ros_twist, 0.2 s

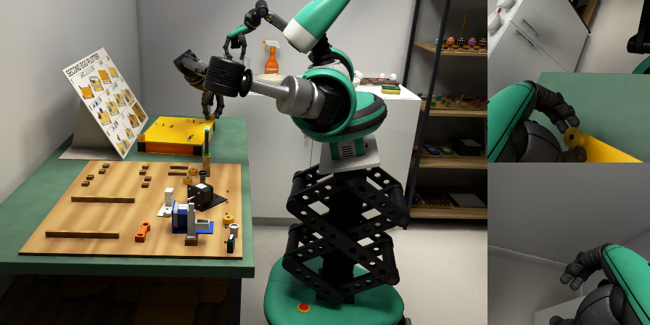R 475 -418 1052, 0 0 -100, 98 -20 0, 40, tips 15 19 125, 23 74 126, 6 74 125, -10 40 66, -22 39 60. L 465 -3 912, 1 2 -100, 55 84 2, 24, tips 16 -26 125, 24 -64 125, 6 -65 125, -10 -43 57, -22 -41 51. Base. Camera 63 1509 1378, 17 -91 -38, -98 -20 3

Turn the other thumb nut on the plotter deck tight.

right_twist: {linear: {x: 0.000, y: 0.000, z: 0.000}, angular: {x: 0.00, y: 0.00, z: 0.00}}
right_gripper: {position: 0.040}
right_thumb: {thumb_x: 0.000, thumb_y: 0.000, thumb_z: 0.000}
right_index: {index_x: 0.000, index_y: 0.000, index_z: 0.000}
right_middle: {middle_x: 0.000, middle_y: 0.000, middle_z: 0.000}
right_ring: {ring_x: 0.000, ring_y: 0.000, ring_z: 0.000}
right_little: {little_x: 0.000, little_y: 0.000, little_z: 0.000}
left_twist: {linear: {x: 0.000, y: 0.002, z: -0.001}, angular: {x: -0.04, y: 0.00, z: 2.10}}
left_gripper: {position: 0.024}
left_thumb: {thumb_x: 0.000, thumb_y: 0.000, thumb_z: 0.000}
left_index: {index_x: 0.000, index_y: -0.006, index_z: 0.000}
left_middle: {middle_x: 0.000, middle_y: 0.000, middle_z: 0.000}
left_ring: {ring_x: 0.000, ring_y: -0.002, ring_z: 0.009}
left_little: {little_x: -0.001, little_y: -0.003, little_z: 0.010}
cmd_vel: {linear: {x: 0.000, y: 0.000}, angular: {z: 0.00}}
